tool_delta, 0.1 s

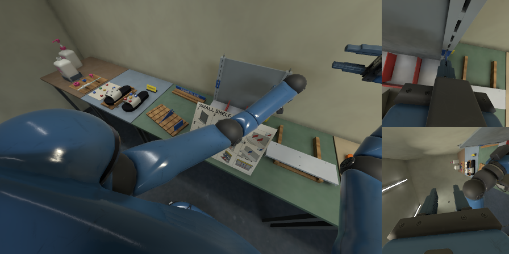R 478 178 418, -82 7 57, 10 99 2, 40. L 457 452 552, 31 77 57, 88 0 -48, 2. Base. Camera 746, 0 79 62, 100 0 0

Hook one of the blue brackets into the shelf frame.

R500500500 L504500504500500500498 B500500500
